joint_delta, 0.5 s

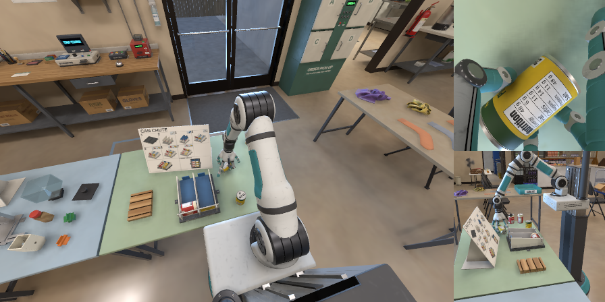R joints 0 47 103 10 33 -35, 567 25 34, -5 9 -99, 89 45 0, 52, tips 0 -35 147, 95 -31 143, 18 29 146, -17 27 146, -90 -29 145. Torso joints 718. Base. Camera 17 168 879, 61 -16 -77, -26 -97 0

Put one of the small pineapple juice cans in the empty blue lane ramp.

R468490527399451619502t500499500i501500500m500501500r500501500l500500500
